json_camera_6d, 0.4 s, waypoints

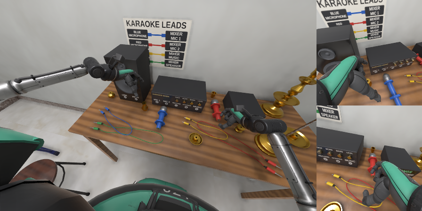R 336 80 575, -39 45 80, 45 -67 59, 37, tips 15 12 112, 15 83 114, 6 44 74, -10 41 66, -21 39 60. L -98 -95 551, 53 62 58, -16 74 -65, 72, tips 15 12 123, 15 -105 124, 6 -44 75, -10 -40 66, -21 -39 59. Base. Head 14 45. Camera 592, -1 -67 -74
{"right": {"position": [0.336, 0.080, 0.575], "rotation": [-0.805, -0.592, -0.053, 0.451, -0.667, 0.593], "gripper": 0.037, "thumb": [0.015, 0.012, 0.112], "index": [0.015, 0.083, 0.114], "middle": [0.006, 0.044, 0.074], "ring": [-0.010, 0.041, 0.066], "little": [-0.021, 0.039, 0.060]}, "left": {"position": [-0.098, -0.095, 0.551], "rotation": [0.833, -0.252, -0.492, -0.162, 0.740, -0.653], "gripper": 0.072, "thumb": [0.015, 0.012, 0.123], "index": [0.015, -0.105, 0.124], "middle": [0.006, -0.044, 0.075], "ring": [-0.010, -0.040, 0.066], "little": [-0.021, -0.039, 0.059]}, "base": [0.000, 0.000, 0.000], "head": [0.244, 0.786]}

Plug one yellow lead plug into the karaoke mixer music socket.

{"right": {"position": [0.225, 0.049, 0.660], "rotation": [-0.804, -0.592, -0.053, 0.451, -0.667, 0.593], "gripper": 0.037, "thumb": [0.015, 0.012, 0.112], "index": [0.015, 0.083, 0.113], "middle": [0.006, 0.044, 0.074], "ring": [-0.010, 0.041, 0.066], "little": [-0.021, 0.040, 0.060]}, "left": {"position": [-0.098, -0.095, 0.551], "rotation": [0.833, -0.252, -0.492, -0.162, 0.740, -0.653], "gripper": 0.072, "thumb": [0.015, 0.012, 0.123], "index": [0.015, -0.106, 0.124], "middle": [0.006, -0.044, 0.075], "ring": [-0.010, -0.041, 0.066], "little": [-0.021, -0.039, 0.060]}, "base": [0.000, 0.000, 0.000], "head": [0.245, 0.785]}
